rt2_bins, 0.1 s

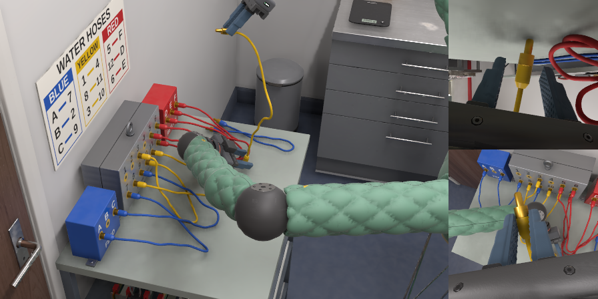R 758 -37 512, 59 30 -75, 45 -89 0, 15. L 722 -112 38, -62 -55 -55, 53 -82 22, 40. Base. Camera 501 1300 1238, 15 -76 -63, -98 -20 1

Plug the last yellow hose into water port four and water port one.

0 128 128 128 128 128 128 254 128 128 128 128 128 128 254 128 128 128
